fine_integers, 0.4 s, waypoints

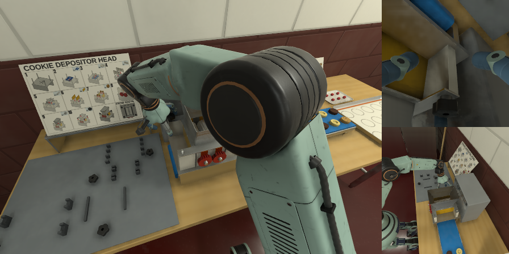R 536 148 979, 23 -23 -95, 95 28 16, 86, tips 0 -42 146, 36 21 147, -64 29 146. Base. Camera 59 183 1437, 68 -20 -71, -29 -96 0
53597,14785,97906,17141,22289,-693,8613,0,-4154,14645,3583,2067,14668,-6398,2908,14556,0,0,0

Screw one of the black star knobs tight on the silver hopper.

53334,15863,100408,16980,22166,-686,4962,0,-4130,14650,3529,2057,14676,-1236,503,13570,-40,53,27
